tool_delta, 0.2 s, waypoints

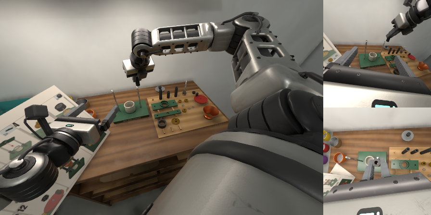R -115 262 467, -28 82 50, 87 0 49, 18. L -208 256 260, 10 17 98, 99 0 -10, 106. Base. Head -44 44. Camera 497, 0 69 72, 100 0 0

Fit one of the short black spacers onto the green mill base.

R509500510500500500482 L500500500 B500500500
